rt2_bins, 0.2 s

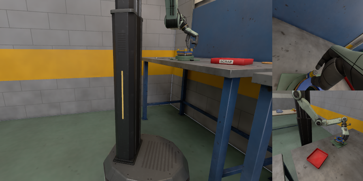R 294 605 977, 0 0 -100, 100 1 0, 13, tips 19 33 149, 20 79 150, 8 52 90, -13 49 80. Base. Camera 141 -896 942, -23 94 -26, 97 24 1

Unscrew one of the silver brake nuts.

0 128 128 127 128 128 128 225 128 128 128 128 128 128 128 128 128 128 128 128 128 128 128
